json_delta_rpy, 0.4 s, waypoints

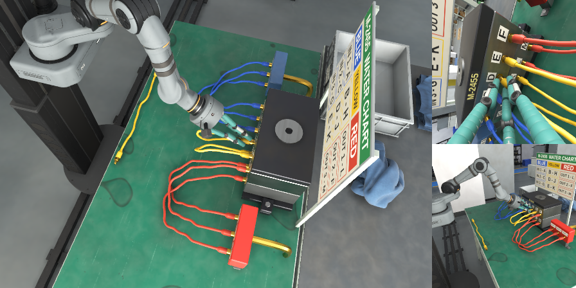R 739 -99 153, 81 -2 -59, -32 -86 -41, 21. Base. Camera 717 -647 1081, -6 48 -88, 97 23 6

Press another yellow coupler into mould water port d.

{"arm": {"position": {"x": 15.2, "y": -0.2, "z": 2.1}, "rotation": {"roll": -0.2, "pitch": -0.5, "yaw": 0.5}, "grip": 0.08}}
